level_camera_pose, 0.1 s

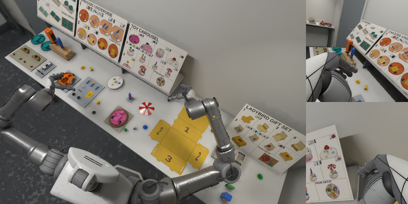R 175 902 557, -61 64 47, 69 15 70, 104, tips 9 -10 133, 25 112 135, 7 113 135, -11 113 131. L -450 902 610, 55 63 54, 68 3 -73, 104, tips 9 10 133, 25 -112 135, 6 -113 135, -11 -113 131. Base. Camera 2015, 4 88 48, 100 -4 0
R544725389439564547569515570104t500500500i500500500m500500500r500500500 L388725403555563554568503427104t500500500i500500500m500500500r500500500 B500500500

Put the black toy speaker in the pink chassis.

Ri499500500m500498500
